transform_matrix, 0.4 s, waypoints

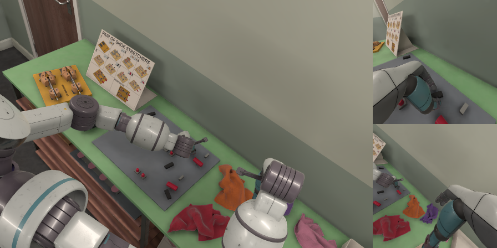R 465 -672 458, 0 0 -100, 100 0 0, 119, tips 21 -14 152, 30 130 154, 6 130 155. L 806 -314 32, 30 -30 -91, -64 -77 4, 13, tips 22 -34 153, 23 -82 155, 8 -54 93. Base. Camera -152 -605 1303, 64 23 -74, 46 -88 13
right matrix: 0.000 1.000 0.002 0.465 1.000 0.000 0.001 -0.672 0.001 0.002 -1.000 0.458; gripper: 0.119; thumb: 0.021 -0.014 0.152; index: 0.030 0.130 0.154; middle: 0.006 0.130 0.155
left matrix: 0.706 -0.639 0.305 0.806 -0.568 -0.768 -0.295 -0.314 0.423 0.035 -0.906 0.032; gripper: 0.013; thumb: 0.022 -0.034 0.153; index: 0.023 -0.082 0.155; middle: 0.008 -0.054 0.093
base: 0.000 0.000 0.000

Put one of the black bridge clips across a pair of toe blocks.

left matrix: 0.706 -0.639 0.305 0.806 -0.568 -0.768 -0.295 -0.314 0.423 0.035 -0.905 0.022; gripper: 0.014
